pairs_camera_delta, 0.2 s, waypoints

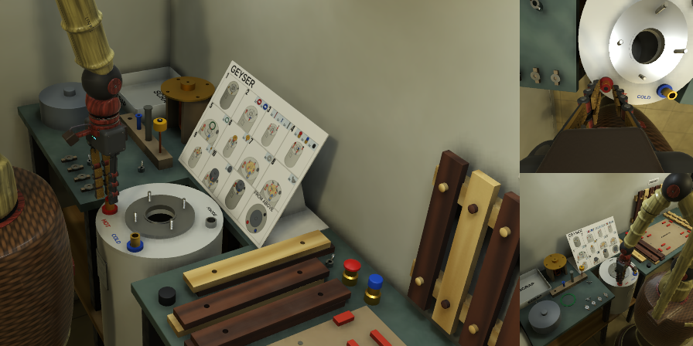R -344 43 1591, -7 85 53, 65 44 -62, 25. Base. Camera 986, 7 -84 -54

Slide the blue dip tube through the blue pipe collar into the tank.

position x=+0 y=-1 z=+0 rotation rx=-0.1 ry=+0.4 rz=+0.3 | base forward=-1 left=+1 turn_left=+0.0
